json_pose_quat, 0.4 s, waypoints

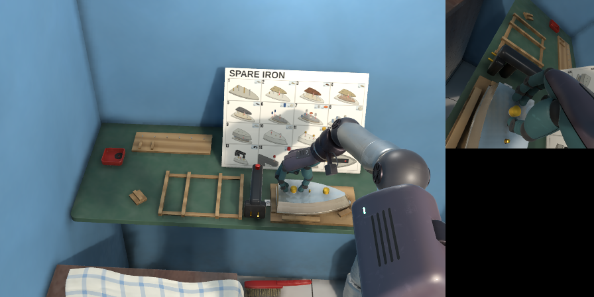R 454 -208 921, 0 -1 -100, 79 61 0, 26, tips 15 27 124, 24 67 125, 7 68 125, -10 40 66, -22 40 59. Base. Camera -202 623 2014, 56 -48 -67, -66 -75 0
{"arm": {"position": [0.454, -0.208, 0.921], "rotation": [0.004, 0.441, 0.897, -0.002], "gripper": 0.026, "thumb": [0.015, 0.027, 0.124], "index": [0.024, 0.067, 0.125], "middle": [0.007, 0.068, 0.125], "ring": [-0.010, 0.040, 0.066], "little": [-0.022, 0.040, 0.059]}, "base": [0.000, 0.000, 0.000]}

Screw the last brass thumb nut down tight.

{"arm": {"position": [0.453, -0.210, 0.919], "rotation": [0.002, -0.067, 0.998, 0.000], "gripper": 0.020, "thumb": [0.015, 0.032, 0.124], "index": [0.024, 0.062, 0.125], "middle": [0.007, 0.063, 0.125]}}
